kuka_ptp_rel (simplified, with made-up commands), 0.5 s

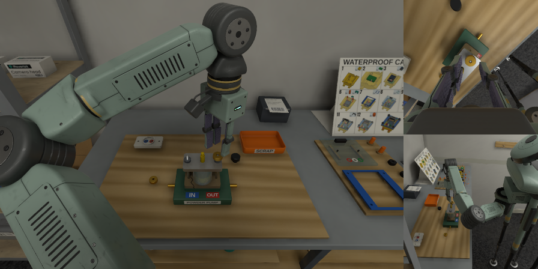R joints -55 107 58 115 60 110 162, 586 -42 1049, 0 0 -100, -79 -61 0, 33. Torso joints 616. Base. Head 0 39. Camera 241 0 1357, 78 0 -63, 0 -100 0

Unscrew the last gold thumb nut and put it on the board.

PTP_REL {A1 -0.46, A2 -2.54, A3 2.35, A4 3.24, A5 2.58, A6 -1.89, A7 -0.68}
GRIP(14.4)
